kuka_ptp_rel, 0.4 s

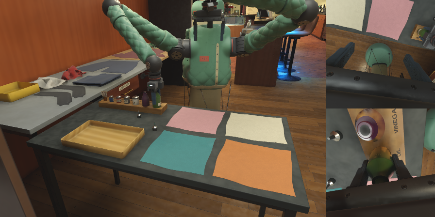R joints -33 134 19 124 -68 53 -26, 623 -350 70, 0 1 -100, -96 29 0, 50. L joints 116 20 -84 94 115 -102 62, 678 -79 403, 0 0 -100, -29 -96 0, 110. Torso joints 456. Base. Camera 1753 -198 525, -91 -9 -41, -8 100 -5

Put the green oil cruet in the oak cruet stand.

R: PTP_REL {A1 -0.67, A2 0.20, A3 -0.06, A4 -0.02, A5 -0.47, A6 -0.61, A7 0.34}
R: GRIP(43.7)
